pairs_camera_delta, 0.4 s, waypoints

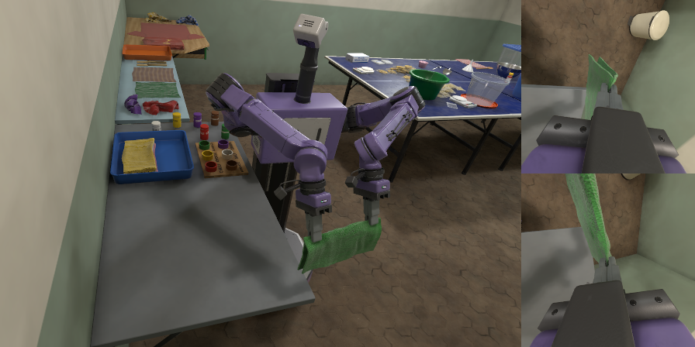R 143 165 864, 8 97 21, 44 15 -89, 4. L 322 134 946, 8 97 21, 44 15 -89, 4. Base. Camera 1632, 11 -82 -57

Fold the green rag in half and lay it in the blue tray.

R: position x=+1 y=+4 z=-1 rotation rx=+0.2 ry=-0.2 rz=+0.1 grip=-1 | L: position x=+1 y=+3 z=-1 rotation rx=+0.2 ry=-0.2 rz=+0.0 grip=-3 | base forward=+1 left=+0 turn_left=-1.9
